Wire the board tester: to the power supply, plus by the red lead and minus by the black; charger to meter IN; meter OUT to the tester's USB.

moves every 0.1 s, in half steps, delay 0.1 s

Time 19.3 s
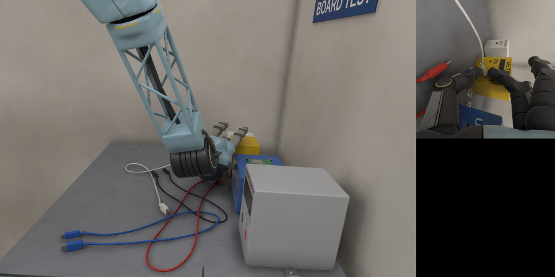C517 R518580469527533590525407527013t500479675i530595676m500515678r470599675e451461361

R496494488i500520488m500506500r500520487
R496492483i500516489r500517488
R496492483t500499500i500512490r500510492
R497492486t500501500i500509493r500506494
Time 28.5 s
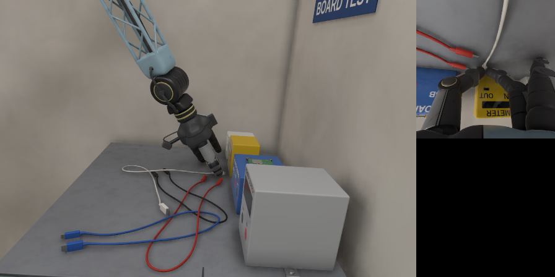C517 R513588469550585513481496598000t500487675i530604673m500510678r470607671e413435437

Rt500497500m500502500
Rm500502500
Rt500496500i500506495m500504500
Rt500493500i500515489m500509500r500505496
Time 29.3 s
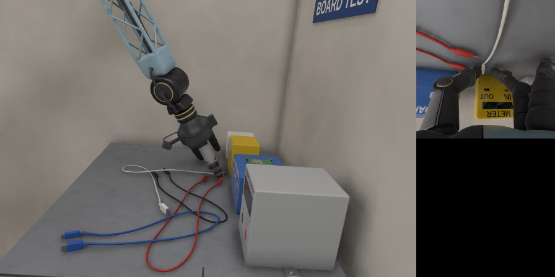C517 R513588469550585513481496598018t500479675i530617663m500520678r470615665e413435438

Ri500504497r500505496
Ri500505495r500505496
Ri500505495r500505496
R499502497499500502500r500505496
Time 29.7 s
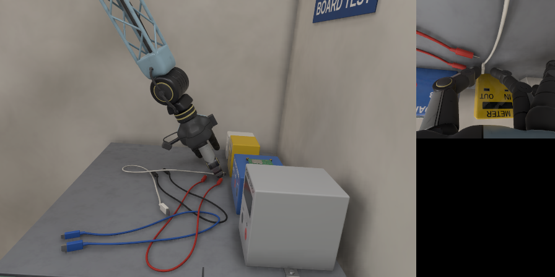C517 R513588469550585513481496598018t500479675i530622659m500520678r470619662e413435438

R501504496497500507500r500505495
R502500501495500513500r500504496
R503496510494500515500t500498501r500505496
R503496508492500514500r500503497
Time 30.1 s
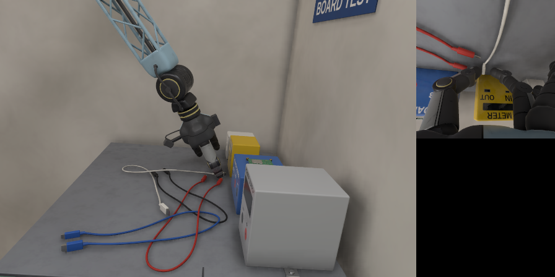C517 R513588469544589511481497598017t500479675i530624657m500520678r470620661e407439445

R507496503490500520500r500504496
R507496505487500527500
R507496503486500531500
R507496503484500530500
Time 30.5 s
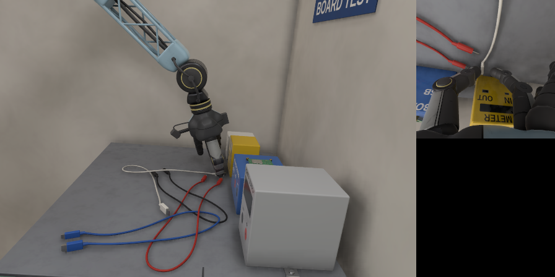C517 R514587470526597503481502598018t500478676i530624657m500520678r470625657e403453452

R504498500489500522500
R503500499
hold
hold
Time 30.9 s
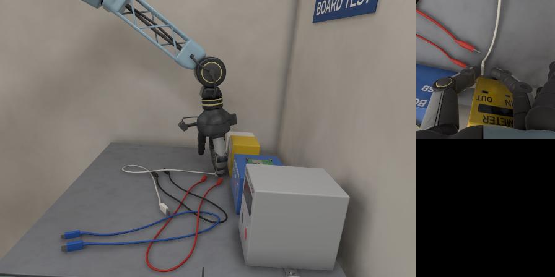C517 R514587469516599498480505598018t500478676i530624657m500520678r470625657e406458450

R499500493500504500500t500501500
R498500488500506500500t500502499i500500501m500497499r500500501
R499500491500504500500t500511496i500497503m500483493r500495504
R499500497500502500500t500502500i500500501m500498500r500499501
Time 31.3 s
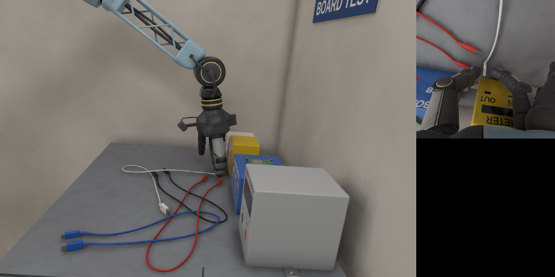C517 R514587468516599498483505598011t500481675i530624657m500515676r470625657e406458450

R500500500t500508497i500497503m500489496r500498502
Rt500496502i500501499m500507504r500503497
Rt500497502i500501499r500505496
hold
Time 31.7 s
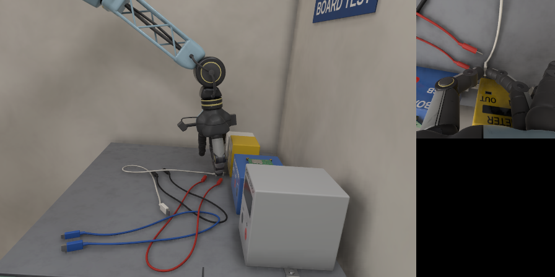C517 R514587468516599497484505599008t500483675i530622659m500514677r470621661e406458450

Ri500504497
R500502500
Ri500502498m500501500r500503497
R500504500
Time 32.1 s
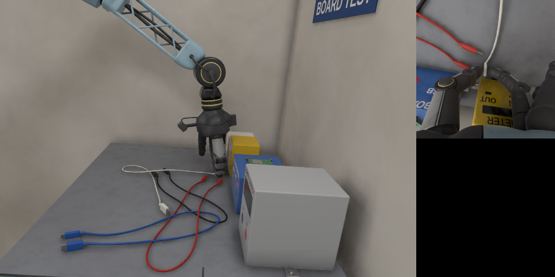C517 R514587468516599497484505599013t500481676i530625657m500517678r470623659e406458450

hold
R500504500
Re496510505
R501504498
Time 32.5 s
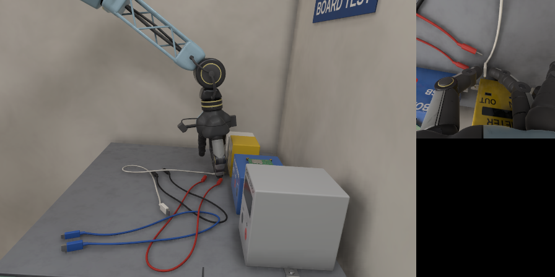C517 R514588468516599498484505599013t500481676i530625657m500517678r470622659e406459450

hold
R499506497
hold
R500500500
hold
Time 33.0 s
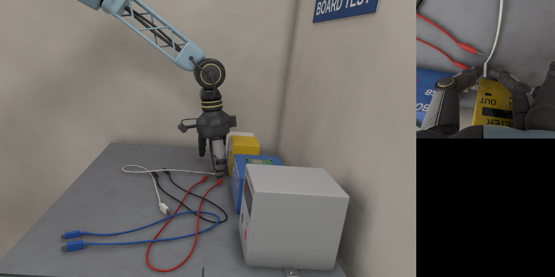C517 R514588468516599498484505599013t500481676i530625657m500517678r470622659e406459450

hold
hold
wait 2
R499502497504500501500m500501501
R500502496507500505500
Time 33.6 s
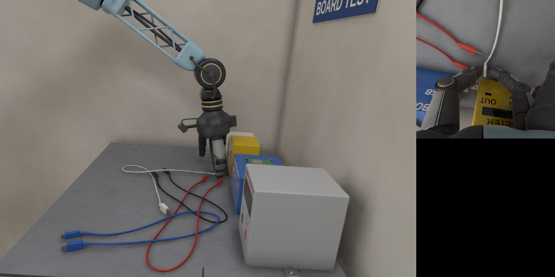C517 R514588468516599498484505599013t500481676i530625657m500517678r470622659e406459450

hold
hold
R500502500m500501500
Rt500499500
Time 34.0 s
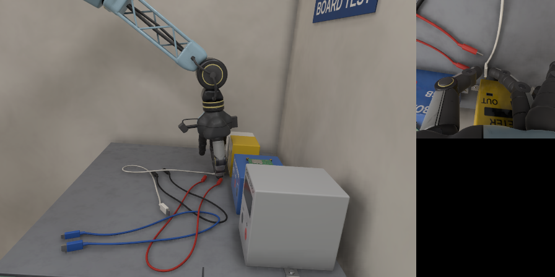C517 R514588468514599501484502599013t500481676i530625657m500517678r470622659e408458448

Rt500502500m500498500r500502498
Rt500505500m500495500
hold
Rt500505500m500495500r500503497
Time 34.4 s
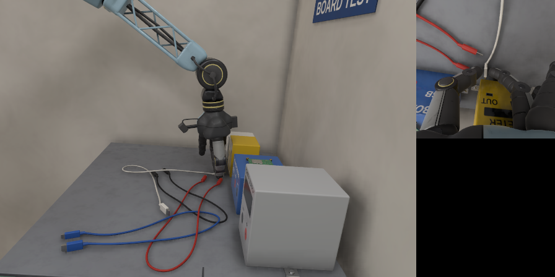C517 R514588467514599501484502599010t500482676i530625657m500516678r470621660e408458449

Rt500505500m500495500
Rt500501500m500499500
Rt500503499i500498502m500495498r500503497
Rt500506497i500493506m500491495r500499501
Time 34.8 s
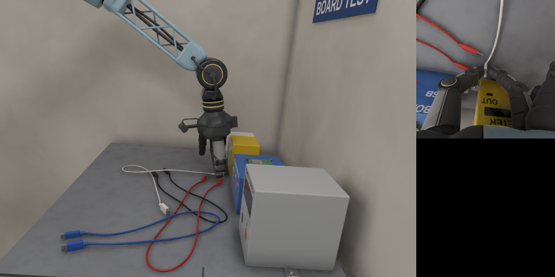C517 R514588467514599500484502599004t500486676i530625657m500512679r470621661e408458449

Rm500491496r500494504
Rt500506497i500492506m500491496r500492506
Ri500492506m500491497r500492506
Rt500506498i500492506r500492505
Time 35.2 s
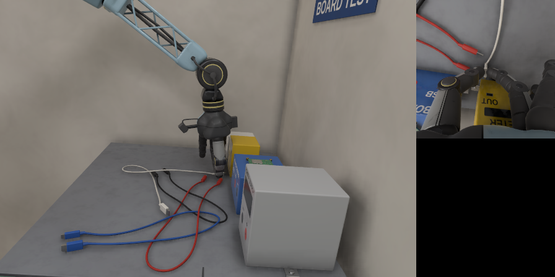C517 R514588467514599500484502599002t500486676i530617664m500511678r470614666e408458449

Ri500492505r500492505
Ri500492505r500493504
Ri500492505r500492504
Rt500507497i500492505m500490496
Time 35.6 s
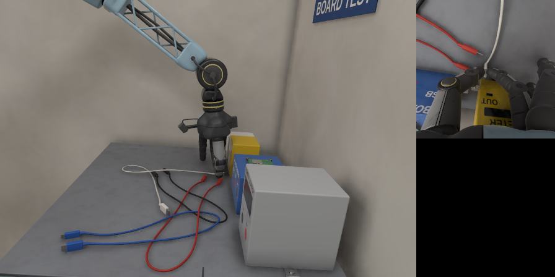C517 R514588467514599500484502599002t500486676i530607670m500511678r470605671e408458449

R500496500t500508497i500492504m500489495r500494503
R500490500i500495502m500488495r500494503
R498478499i500497501
R494468500i500496501
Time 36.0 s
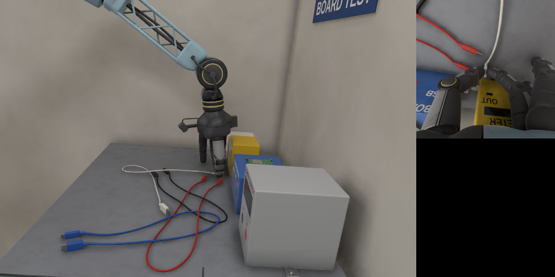C517 R514587467514599500484502599001t500486676i530598675m500511678r470597675e407456449

R489456500
R486452499
R492464499
R496488499
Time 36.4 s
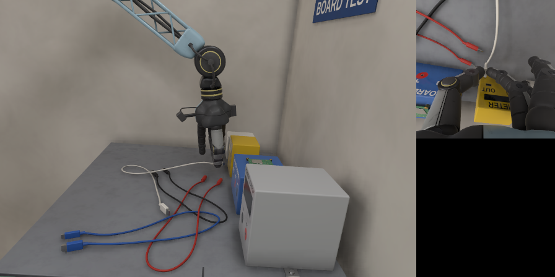C517 R512577467514599501484501599001t500486676i530594676m500511678r470595676e404448449

hold
R500502500
hold
R498498499498502499500
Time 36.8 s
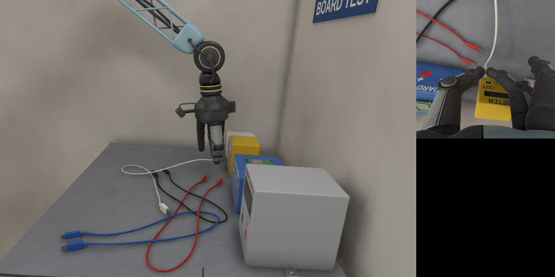C517 R511577467514599501484502599001t500486676i530594676m500511678r470595676e404448450

R494486500494512493500e469504524
R487470501490520487500e443500540
R484462502487520484500e435500543
R487464499488520482500e439504540
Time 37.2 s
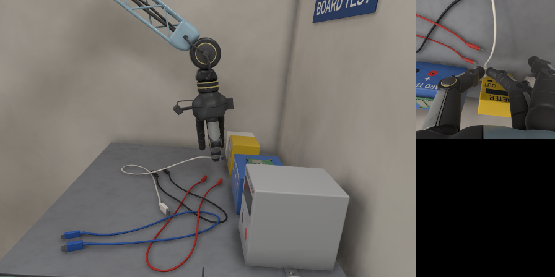C517 R510573467520598494494508600001t500486676i530594676m500511678r470595676e395448456

R493470497492518482500e441504535
R494470498495514481500
R494472498497512481500
R498476495499510480500
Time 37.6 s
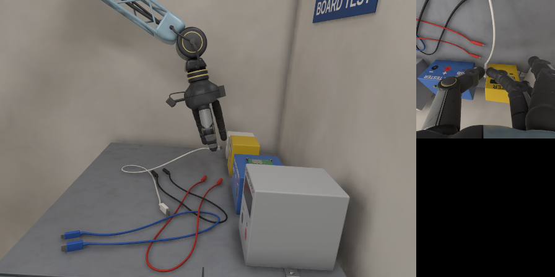C517 R508566467531594485507513599001t500486676i530594676m500511678r470595676e384447463

R503480493503508482500
R505482493507506483500
R505484493509502484500
R507486492511500483500
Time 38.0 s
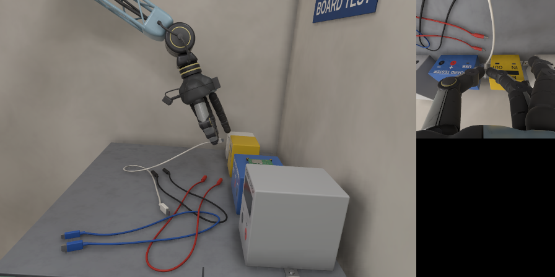C517 R509562465543589486514508599001t500486676i530594676m500511678r470595676e378444465

R512488492515500484500
R515490489518498488500
R517494490521496491500e548426455
R517494490523496492500e566420438
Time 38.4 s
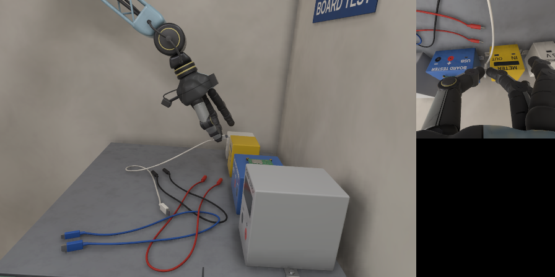C517 R512560464552585497514495599001t500486676i530594676m500511678r470595676e383432459

R512498492517496494500e567430434
R507500494510496497500e558448441
R505500498506498500500
R505498498506498500500
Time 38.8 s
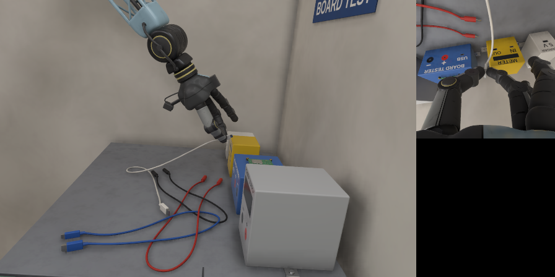C517 R514559463556583507511484598001t500486676i530594676m500511678r470595676e394420447

R503508493508498501500
R504510491508498501500
R508502497506498500500
R507490503507496499500
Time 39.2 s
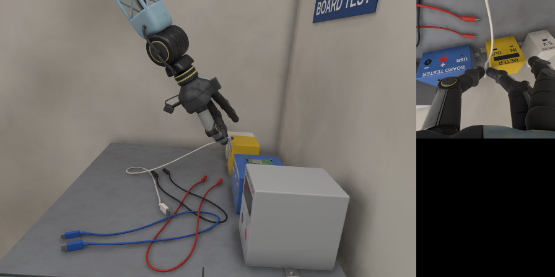C517 R515561461556582512510480597001t500486676i530594676m500511678r470595676e407413432

R506496502511496500500
R513496494513496501500
R517496496513496501500
R511498500513496501500
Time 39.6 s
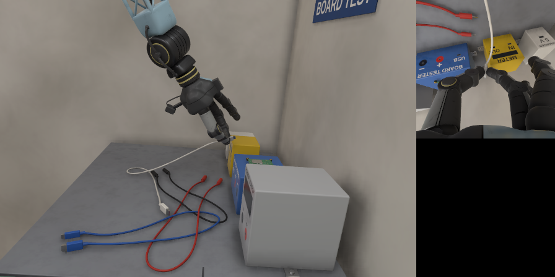C517 R517559462556581518507473596001t500486676i530594676m500511678r470595676e421410411

R506500500513494501500
R513502494514494501500
R517504494517492505500
R519508497519492506500e560534393
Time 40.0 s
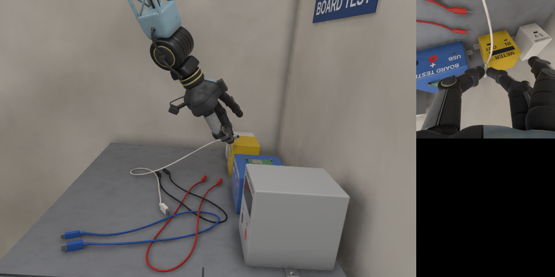C517 R520559462555579528504464593001t500486676i530594676m500511678r470595676e432413392

R521508495524490505500e558542387
R526508495525488508500
R526512495526488510500
R519510495519490507500
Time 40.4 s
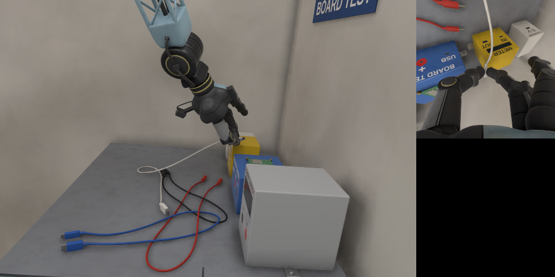C517 R524560462549575544500450586001t500486676i530594676m500511678r470595676e442423370

hold
R497502501504498501500
hold
hold
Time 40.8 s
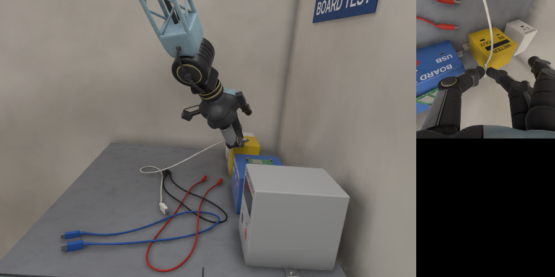C517 R526561462546573550498444583001t500486676i530594676m500511678r470595676e444427364

hold
hold
hold
hold
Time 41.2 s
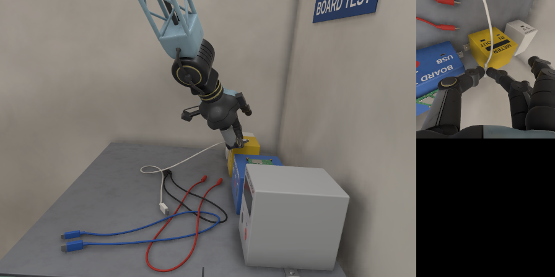C517 R526561461546573550498444583001t500486676i530594676m500511678r470595676e444427363

R500502506m500490496
R499502513t500507497m500491496
R500502511m500492497
hold
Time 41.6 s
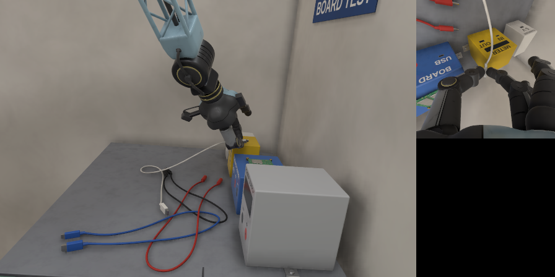C517 R526562463545573550498444583002t500486676i530594676m500511678r470595676e444427365

Ri500501500
R500500500t500506498m500492497r500501499
Ri500502500m500493497
Ri500502499r500502499
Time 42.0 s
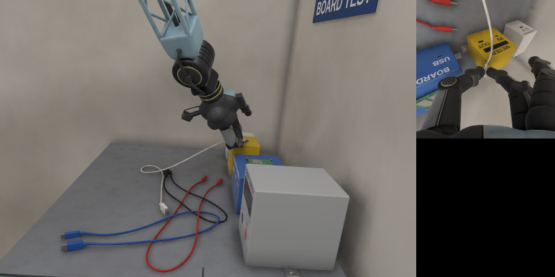C517 R526562463546573550498444583002t500486676i530595676m500511678r470595676e444427365

R499502502i500502499r500503499
R499504502
R499504502
R499502502t500505498i500502499r500501499
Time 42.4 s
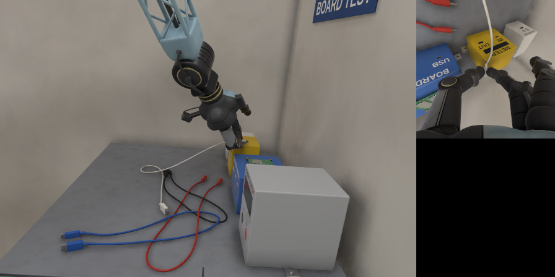C517 R526562464546573550498444583002t500487676i530597675m500512678r470598675e444428365

R499504504
hold
R499506504
hold
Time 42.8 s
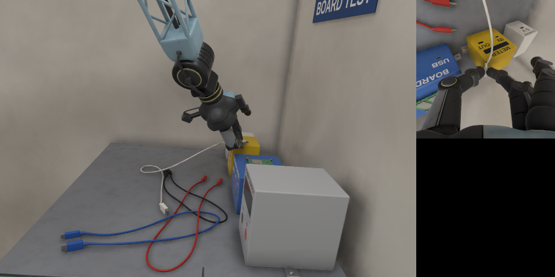C517 R526563464546573550498444583002t500487676i530599674m500512678r470599674e445428366

hold
hold
R498506506
hold
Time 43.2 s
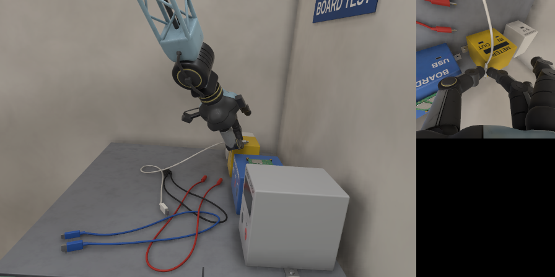C517 R526563464546573550498444583002t500487676i530599674m500512678r470599674e445429366

R498508506
R498510506
hold
R496506505
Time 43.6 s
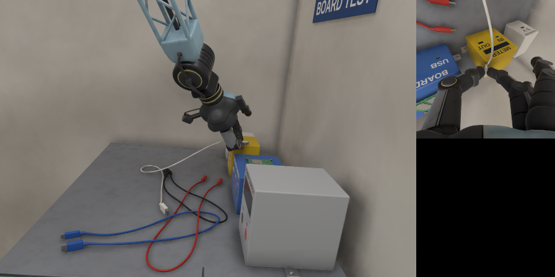C517 R527563464546573550498444583002t500487676i530599674m500512678r470599674e445429366

Rt500504498i500502499m500494498r500501500
Ri500504498r500504498
Rt500503499i500506497m500495499r500505497
Ri500507497r500506496
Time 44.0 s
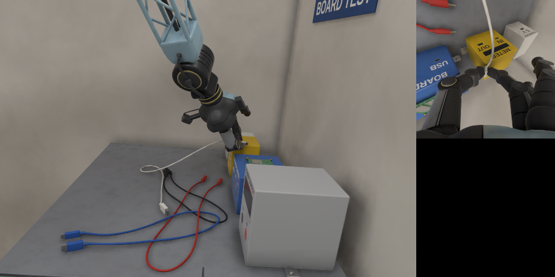C517 R526564465546573550498444583003t500487675i530602672m500513678r470602672e445429366

Ri500506497r500506497
Ri500504497r500505497
R497504501501504492500
R497504503501512481500e505514493
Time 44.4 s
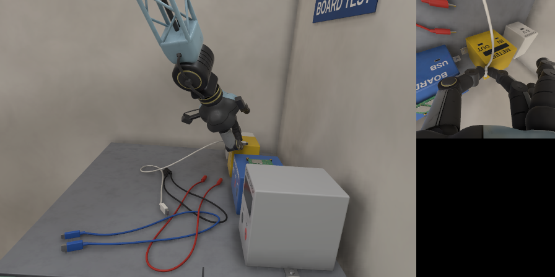C517 R526564465548572550498444583003t500487676i530608669m500513679r470608669e445430365

R496504500501518475500
R497504503500520472500m500493498r500501500
R497504503500518472500t500504498i500499501m500492497r500499501e508530507
R497504503500518472500i500497502r500497502
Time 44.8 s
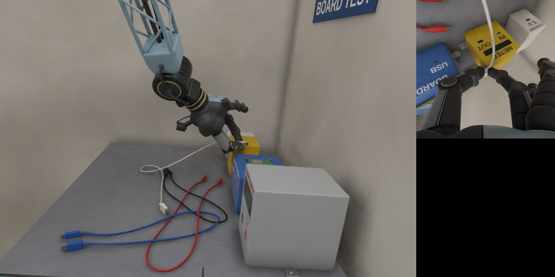C517 R525564465566561543498444583003t500487676i530609668m500512679r470609668e446435366

R497502501502514479500t500505498i500495503m500491496r500494503
Ri500494503r500494504
R500500500500502496500i500495503m500492497r500495503
R500500500i500496502r500496502
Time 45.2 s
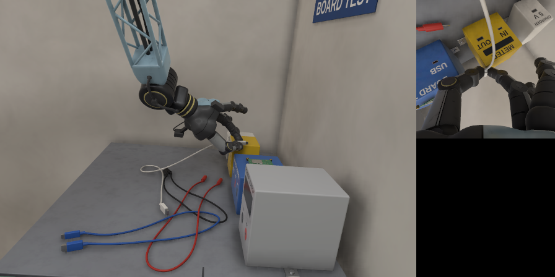C517 R525564465574555538498444583002t500487675i530603672m500512678r470603672e447438368

Rt500503499i500500501m500494498r500499500
Ri500504498r500504498
R500502500500504494500t500504499r500505497
R499502502501510486500t500503499i500504497m500494498r500506497
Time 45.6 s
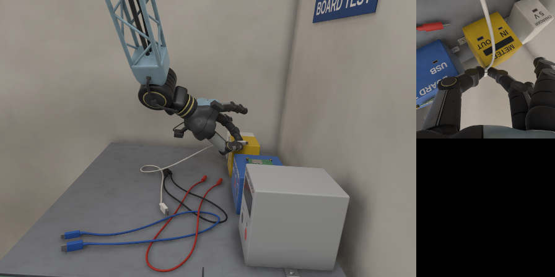C517 R525565465576553537498444583003t500486676i530605671m500512679r470604671e447439369

R497504503502514479500i500504497e504534523
R497504503501516477500i500504498r500504498
R497504503501516477500i500502499m500493497r500501499
R497504503501516477500t500504499i500499501r500499500
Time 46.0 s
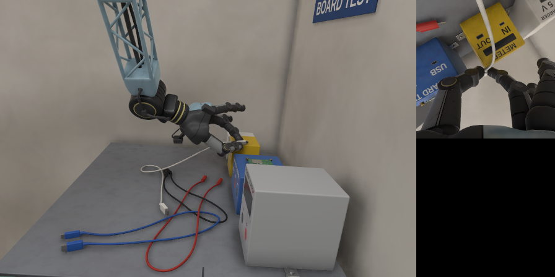C517 R525565465587540529498444583003t500486676i530609668m500512679r470609669e448446375

R497504503501516477500i500496502m500492496r500497502
R499504504503516477500t500505498i500495503m500491496r500495503e499550536
R499504504500512483500i500494503r500495503
R500502500499506491500i500495503m500492497r500495503
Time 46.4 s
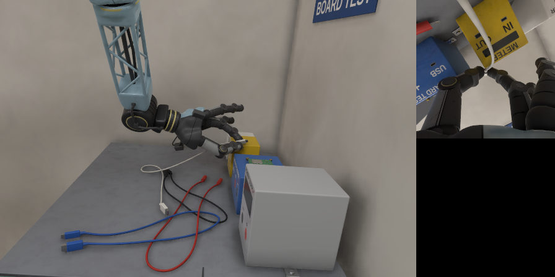C517 R525565465594527520498444583002t500487676i530604671m500512678r470604671e448454382

Rr500496502
hold
Rt500503499i500501500m500495498r500501499
R499502502502504494500i500504497r500505497
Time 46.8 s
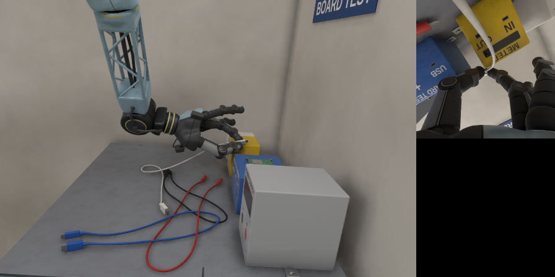C517 R525565465595526519498445583002t500487676i530602673m500512678r470601673e448455383

R499502502503508486500i500506496m500494498r500507496
R499504504504512480500i500506496r500506497
R499504504504514480500i500505497r500505498
R499504504504516480500i500502499r500502499
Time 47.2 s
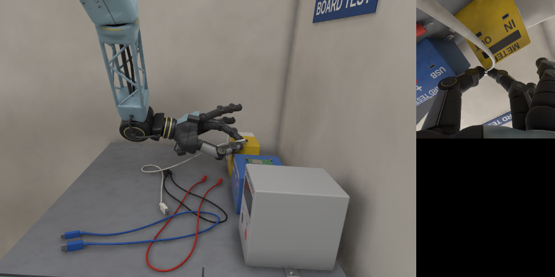C517 R525565466598514512498443582003t500486676i530608669m500512678r470609669e447463389

R499504502504516478500t500504499i500500501m500492497r500499500
R497504501502512484500i500497502
Rt500505498i500495503m500491496r500496502
R500500500r500495503
